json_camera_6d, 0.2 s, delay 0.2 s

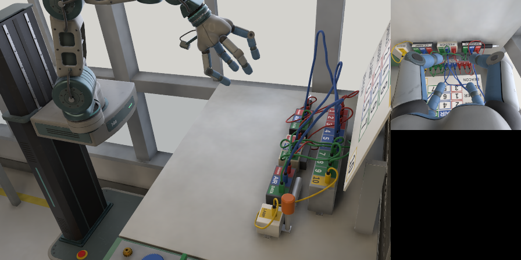R 121 -169 1077, 63 71 30, 74 -67 3, 84, tips 0 -52 157, 52 0 157, 0 52 157, -52 0 158. Base. Camera 1634, -12 -80 -59
{"arm": {"position": [0.121, -0.169, 1.077], "rotation": [-0.221, -0.209, 0.953, 0.743, -0.669, 0.026], "gripper": 0.084, "thumb": [0.000, -0.052, 0.157], "index": [0.052, 0.000, 0.157], "middle": [0.000, 0.052, 0.157], "ring": [-0.052, 0.000, 0.158]}, "base": [0.000, 0.000, 0.000]}

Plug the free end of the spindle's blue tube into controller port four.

{"done": true}
